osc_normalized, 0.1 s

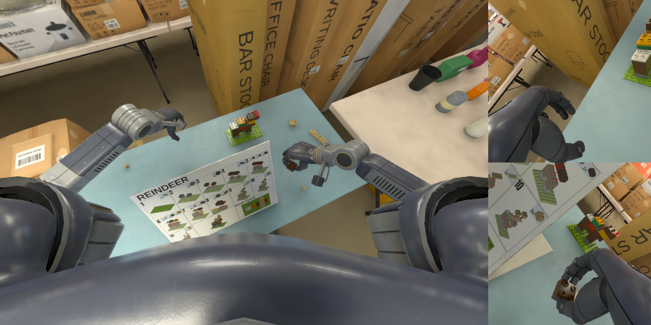R 358 -187 883, 0 1 -100, 63 78 0, 26, tips 15 25 125, 24 65 126, 6 66 125, -10 40 58, -21 40 52. L 473 250 944, 0 -1 -100, -100 7 0, 44, tips 15 -17 124, 23 -76 126, 6 -76 125, -10 -41 66, -22 -39 60. Base. Head 0 66. Camera 91 0 1509, 41 0 -91, 0 -100 0

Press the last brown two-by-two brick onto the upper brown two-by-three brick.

[0.103, 0.071, 0.065, 0.000, 0.000, -0.061, 0.78, 0.000, 0.000, 0.000, 0.000, 0.000, 0.000, 0.000, 0.000, 0.000, 0.000, 0.000, 0.000, -0.003, 0.006, -0.004, 0.000, 0.000, 0.000, 0.000, 0.000, 0.000, 0.09, 0.000, 0.000, 0.000, 0.000, 0.000, 0.000, 0.000, 0.000, 0.000, 0.000, 0.000, 0.000, 0.000, 0.000, 0.000, 0.000, 0.000, 0.000, 0.000, 0.000]
